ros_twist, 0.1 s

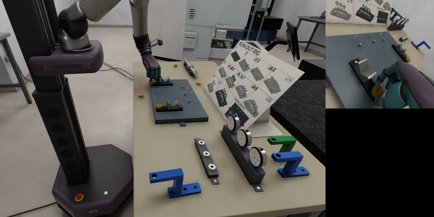R 402 -16 912, 1 0 -100, 35 -94 1, 9, tips 6 29 124, 22 61 126, 6 45 75, -9 41 67, -20 39 60. Base. Camera 236 -910 1331, 20 81 -55, 98 -21 4

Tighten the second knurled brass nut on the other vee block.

twist: {linear: {x: 0.000, y: 0.000, z: 0.000}, angular: {x: 0.00, y: 0.00, z: 0.00}}
gripper: {position: 0.000}
thumb: {thumb_x: 0.000, thumb_y: 0.000, thumb_z: 0.000}
index: {index_x: 0.000, index_y: 0.000, index_z: 0.000}
middle: {middle_x: 0.000, middle_y: 0.000, middle_z: 0.000}
ring: {ring_x: 0.000, ring_y: 0.000, ring_z: 0.000}
little: {little_x: 0.000, little_y: 0.000, little_z: 0.000}
cmd_vel: {linear: {x: 0.000, y: 0.000}, angular: {z: 0.00}}
